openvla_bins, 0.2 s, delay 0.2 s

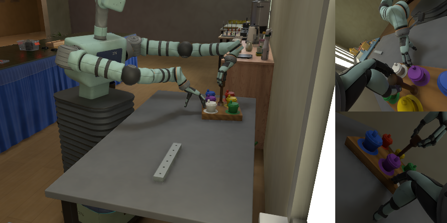R 147 -32 1603, 3 94 34, 99 1 -11, 81, tips 13 -10 103, 18 89 104, 3 90 105. L 293 -155 1590, -1 94 34, 60 -26 75, 25, tips 14 -20 104, 20 -57 106, 5 -57 105. Base. Camera 575, 0 -94 -35

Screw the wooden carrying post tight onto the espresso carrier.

128 128 128 128 128 128 255 128 128 128 128 128 128 128 128 128 128 128 128 129 122 127 92 128 129 128 128 127 128 128 127 128 128 128 128
